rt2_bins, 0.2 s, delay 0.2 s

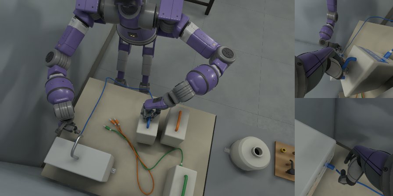R 631 -184 861, 21 45 -87, -14 -86 -48, 12, tips 17 28 107, 18 66 108, 6 43 74, -10 40 66. L 534 175 999, 53 -7 -85, 13 99 -1, 0, tips 17 -40 123, 23 -48 124, 6 -52 125, -10 -42 56. Base. Camera 814 166 1840, -41 -2 -91, -16 99 5

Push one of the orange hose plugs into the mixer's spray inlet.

0 128 128 128 128 128 128 223 128 128 128 128 128 128 128 128 128 128 128 128 134 128 122 128 127 127 255 123 153 150 132 114 138 129 115 139 128 127 128 128 128 128
